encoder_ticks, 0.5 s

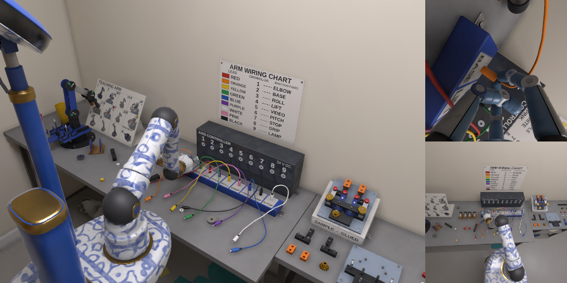R joints -18 60 7 109 3 -57 -7, 652 248 871, 87 33 -37, 35 12 93, 17, tips 0 28 101, 9 5 144, -9 5 145. Torso joints 575. Base. Camera -372 -681 1841, 67 52 -53, 62 -79 1
1846,2731,2129,3286,2088,1396,1967,17,0,28,101,9,5,144,-9,5,145,575,0,0,2048

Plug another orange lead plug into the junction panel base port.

1846,2721,2130,3291,2090,1407,1966,16,0,28,102,-9,-1,134,9,-2,134,575,0,0,2048
